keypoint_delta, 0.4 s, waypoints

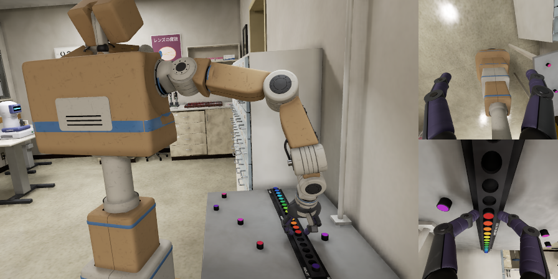R 250 493 797, 1 90 44, -100 0 3, 30, tips 0 -24 146, 0 23 146. L -279 193 1359, 0 100 0, 96 0 -29, 126, tips 0 75 146, 0 -74 147. Base. Camera 523, -1 22 97, 100 6 0

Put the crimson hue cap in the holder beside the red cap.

R497484502505502494496502495t500499500i500501500 L500500500500500500500500500 B500500500
